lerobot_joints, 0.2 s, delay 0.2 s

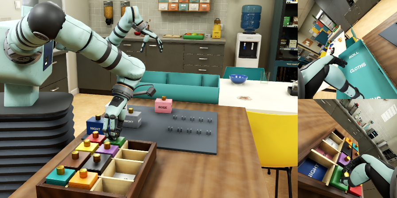R joints 105 88 -120 111 -129 115 -53, 366 -462 82, -2 -1 -100, -61 -79 2, 12, tips 12 26 105, 19 49 106, 3 51 106. L joints 61 44 -12 103 94 -136 85, 565 242 240, 0 0 -100, -100 0 0, 81, tips 13 10 103, 18 -89 104, 3 -90 105. Torso joints 243. Base. Camera 357 -1286 438, 12 95 -28, 99 -12 1
{"right_j1.pos": 104.5, "right_j2.pos": 88.4, "right_j3.pos": -120.0, "right_j4.pos": 111.0, "right_j5.pos": -129.5, "right_j6.pos": 115.3, "right_j7.pos": -53.0, "right_grip.pos": 14, "right_thumb_x.pos": 11.7, "right_thumb_y.pos": 25.8, "right_thumb_z.pos": 105.1, "right_index_x.pos": 19.3, "right_index_y.pos": 49.3, "right_index_z.pos": 106.0, "right_middle_x.pos": 3.4, "right_middle_y.pos": 50.8, "right_middle_z.pos": 106.3, "left_j1.pos": 61.2, "left_j2.pos": 44.2, "left_j3.pos": -12.1, "left_j4.pos": 102.6, "left_j5.pos": 94.4, "left_j6.pos": -135.9, "left_j7.pos": 84.6, "left_grip.pos": 100, "left_thumb_x.pos": 12.8, "left_thumb_y.pos": 10.3, "left_thumb_z.pos": 103.3, "left_index_x.pos": 17.8, "left_index_y.pos": -89.0, "left_index_z.pos": 104.3, "left_middle_x.pos": 3.5, "left_middle_y.pos": -89.5, "left_middle_z.pos": 105.3, "t1.pos": 242.8, "forward.pos": 0.0, "left.pos": 0.0, "turn_left.pos": 0.0}

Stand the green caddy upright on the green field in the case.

{"right_j1.pos": 109.1, "right_j2.pos": 88.8, "right_j3.pos": -120.1, "right_j4.pos": 112.5, "right_j5.pos": -130.1, "right_j6.pos": 120.6, "right_j7.pos": -55.7, "right_grip.pos": 23, "right_thumb_x.pos": 11.3, "right_thumb_y.pos": 21.3, "right_thumb_z.pos": 105.1, "right_index_x.pos": 19.3, "right_index_y.pos": 54.6, "right_index_z.pos": 106.1, "right_middle_x.pos": 3.5, "right_middle_y.pos": 55.5, "right_middle_z.pos": 106.5, "left_j1.pos": 61.2, "left_j2.pos": 44.2, "left_j3.pos": -12.1, "left_j4.pos": 102.6, "left_j5.pos": 94.3, "left_j6.pos": -135.9, "left_j7.pos": 84.6, "left_grip.pos": 100, "left_thumb_x.pos": 12.8, "left_thumb_y.pos": 10.3, "left_thumb_z.pos": 103.3, "left_index_x.pos": 17.8, "left_index_y.pos": -89.0, "left_index_z.pos": 104.3, "left_middle_x.pos": 3.5, "left_middle_y.pos": -89.5, "left_middle_z.pos": 105.3, "t1.pos": 242.9, "forward.pos": 0.1, "left.pos": 0.1, "turn_left.pos": 0.0}
